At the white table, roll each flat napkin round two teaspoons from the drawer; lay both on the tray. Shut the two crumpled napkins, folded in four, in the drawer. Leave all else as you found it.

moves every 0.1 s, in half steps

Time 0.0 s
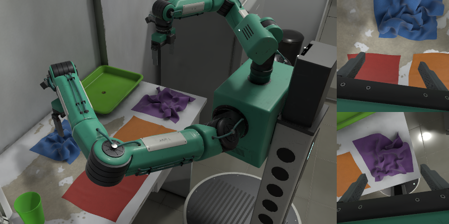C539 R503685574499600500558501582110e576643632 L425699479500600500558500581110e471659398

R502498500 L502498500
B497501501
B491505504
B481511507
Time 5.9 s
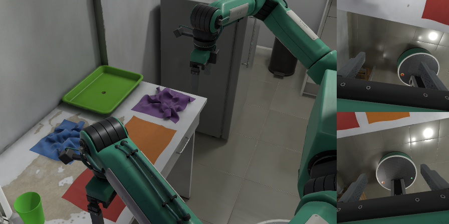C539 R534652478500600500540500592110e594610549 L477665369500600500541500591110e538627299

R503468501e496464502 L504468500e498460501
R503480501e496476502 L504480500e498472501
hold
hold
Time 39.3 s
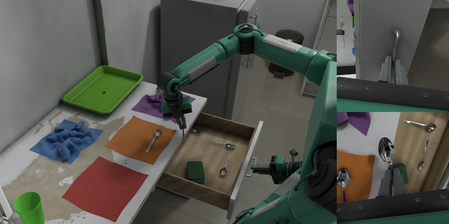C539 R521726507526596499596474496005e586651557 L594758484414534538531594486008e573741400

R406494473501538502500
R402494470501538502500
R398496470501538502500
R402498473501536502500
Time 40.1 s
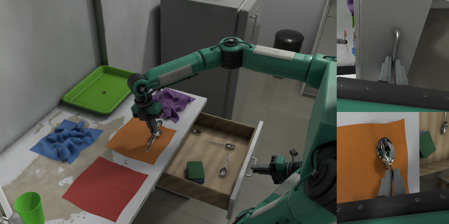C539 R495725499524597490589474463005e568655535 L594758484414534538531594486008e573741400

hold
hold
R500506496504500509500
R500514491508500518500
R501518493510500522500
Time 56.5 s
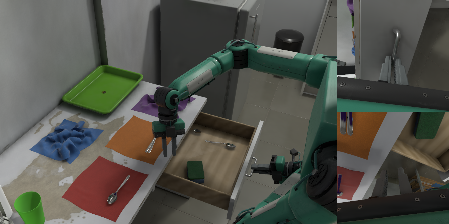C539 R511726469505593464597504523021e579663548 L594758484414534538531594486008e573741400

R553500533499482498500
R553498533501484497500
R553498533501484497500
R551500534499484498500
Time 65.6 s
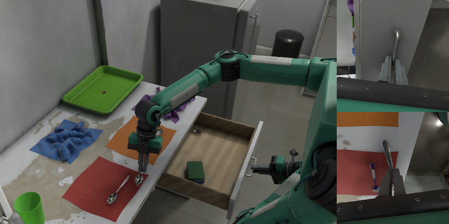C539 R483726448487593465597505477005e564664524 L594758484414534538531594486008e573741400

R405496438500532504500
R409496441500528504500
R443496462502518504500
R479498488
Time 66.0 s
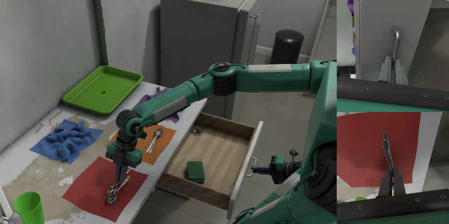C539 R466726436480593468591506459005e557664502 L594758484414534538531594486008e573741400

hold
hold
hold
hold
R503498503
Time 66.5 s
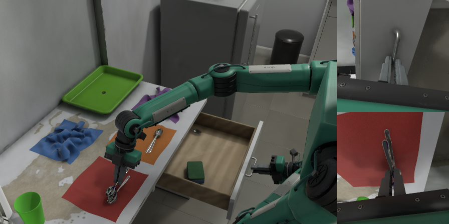C539 R466726437479593469591507459005e557664502 L594758484414534538531594486008e573741400

hold
hold
hold
R503510501
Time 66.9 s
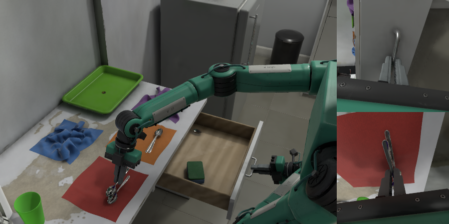C539 R466726437479593469591507459005e557664502 L594758484414534538531594486008e573741400

R502522499
R501526497
R503520497
R504514498
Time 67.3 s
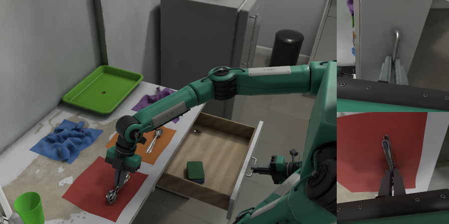C539 R466732437479593469591507459005e557667501 L594758484414534538531594486008e573741400

R503506501500500500511
R503502501
hold
hold
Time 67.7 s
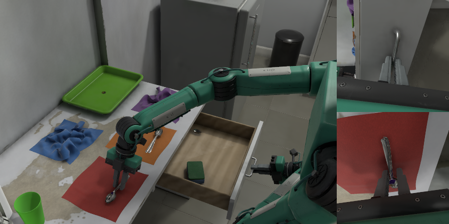C539 R466733437479593469591507459016e557668501 L594758484414534538531594486008e573741400

hold
hold
R504476505
R509456509
R513446514
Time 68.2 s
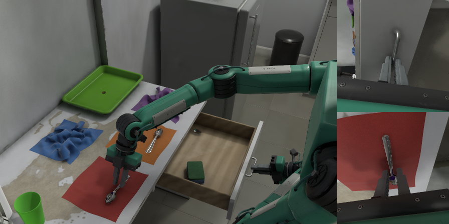C539 R466730437479593469591507459016e557665503 L594758484414534538531594486008e573741400

R516454517500500500503
R519458522503500497500
R524464528506500495500
R532466531508500494500
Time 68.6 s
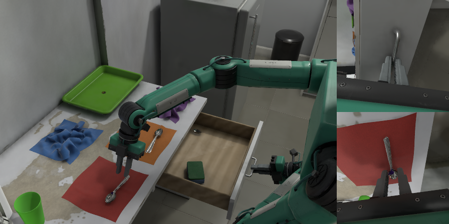C539 R469721441480593470591506459019e558660510 L594758484414534538531594486008e573741400

R538468535508500494500
R543466540508500494500
R549468544508500494504
R555470547507500492500
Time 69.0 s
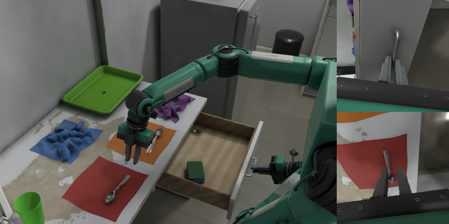C539 R478713451484596477591505459023e561654520 L594758484414534538531594486008e573741400

R559470552509500491500e525466554 Le500500500
R565472556510500493500
R572472560508500494503
R579474565507500492500
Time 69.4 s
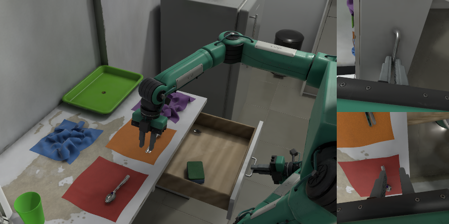C539 R491708462488598483591504459026e567647533 L594758484414534539531594486008e573741400

R581476566509502491500
R571480558508500494500
R559486546506500495500
R552490540
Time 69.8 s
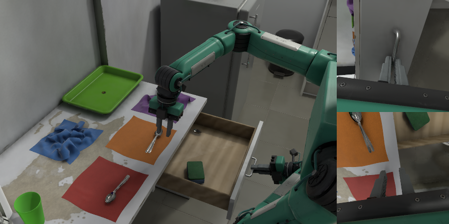C539 R504704474491599488591503459026e576642546 L594758484414534539532594486008e573741399

R549490539505500496503
R550490541505500496500
R552490540505500496500
R554490541505500496500
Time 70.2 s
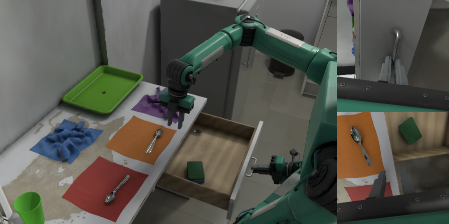C539 R515702484494599491591502459029e584641554 L594758484414534539532594486008e573741400

R555490543505500496500e539484533
R556492545505500496500
R556494545505500496503
R559494546505500496500
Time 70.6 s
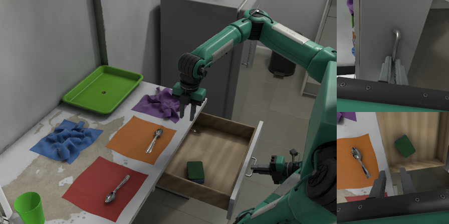C539 R525701492496600494591501459029e594638562 L594758484414534539532594486008e573741399

R559494546505500496500
R561494547505500496500
R562496548505500496500
R562496548
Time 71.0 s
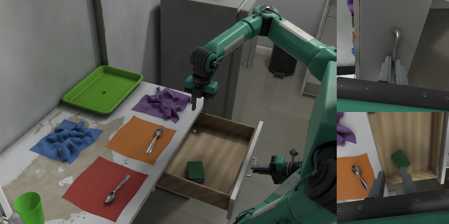C539 R539700504499600498591500459032e606638570 L594758484414534539532594486008e573741399

R559496546505500497500
R537496527
R515498509
hold
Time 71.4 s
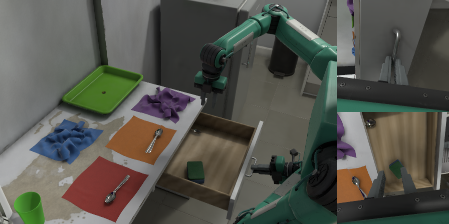C539 R547700511500600500591500459032e614638574 L594758484414534539531594486008e573741399

hold
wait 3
R500498496
hold
hold
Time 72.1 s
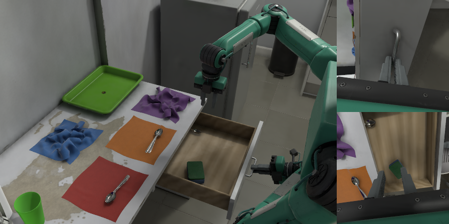C539 R547700510500600500591500459032e614638574 L594758484414534539531594486008e573741399

hold
L479500516e500504487
L453500528e503510472
R500498500 L441500534e503510472
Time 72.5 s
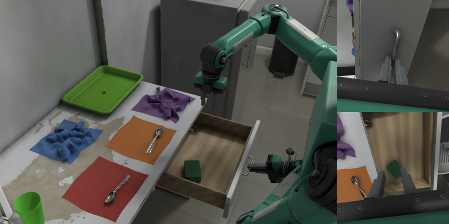C539 R547700510500600500591500459032e614638574 L589758486414534538531594486008e573742397

L446500531e504508476
L453500526e505506482
L460500523e498502492
L467500520
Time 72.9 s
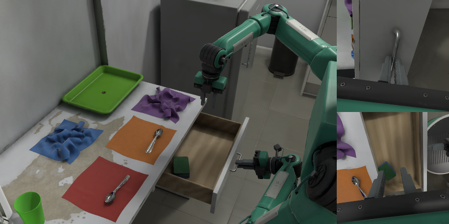C539 R547700510500600500591500459032e614638574 L579758491414534539532594486008e574743393

L474500516
L484500512
L491500509500502500514
L494500507
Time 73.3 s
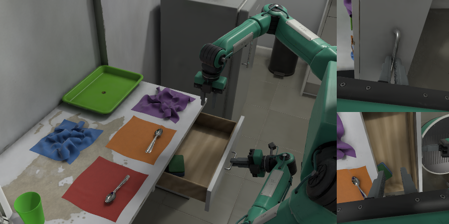C539 R547700510500600500591500459032e614638574 L575758493415534539532594486014e572742393

L497500503
hold
hold
hold
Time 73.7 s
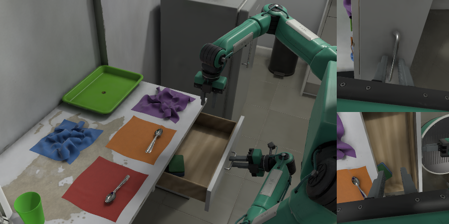C539 R547700511500600500591500459032e614638574 L574759494415534539531594486022e572742393

hold
L514498491
L525496486e505502502
L522496490e480488518
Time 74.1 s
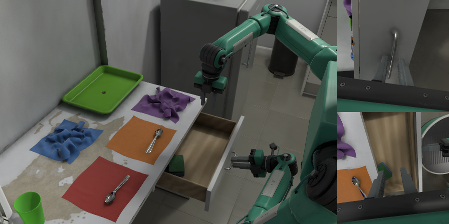C539 R547700510500600500591500459032e614638574 L577759493415535539531594486022e573743393

Le453472537
Le442462547
Le446458549
L499498498e450456549
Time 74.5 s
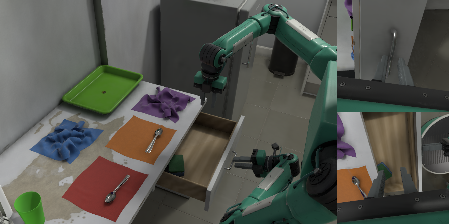C539 R547700511500600500591500459032e614638574 L578758492415534540531594486022e562736401

L499498498e455454550
Le460452552
L503496497500500500503e470458545
L508494494e485474529
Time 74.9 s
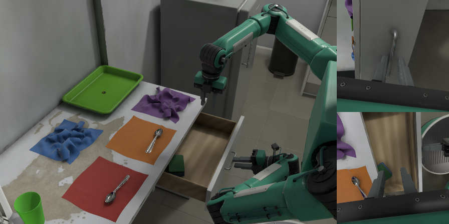C539 R547700511500600500591500459032e614638574 L578758492415534540531594486024e554726411

L508492490496502495500e486486509
L501486484491508486500e473488488
L491478476489512481500
L481466463488514479500
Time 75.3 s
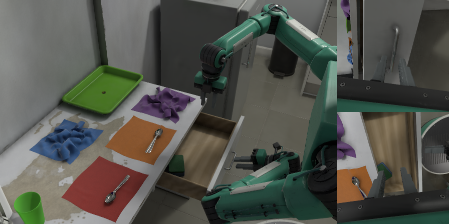C539 R547700510500600500591500459032e614638574 L578756489420543542537590479025e548723410

L476458452488514479500
L470450445489514481500
L470448445489514481500
L470448445486514480500e439464440
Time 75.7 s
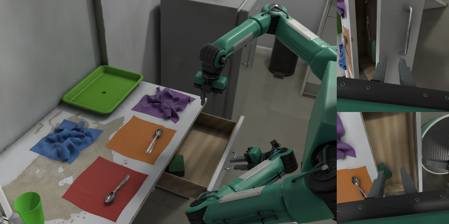C539 R547700510500600500591500459032e614638574 L572746479432558546548582467025e536718397

L468452449485506478500e449468447
Re497494499 L464454455484496474500e464478451
L459456459482488471500e476486454
L452456463482486471500e478486457
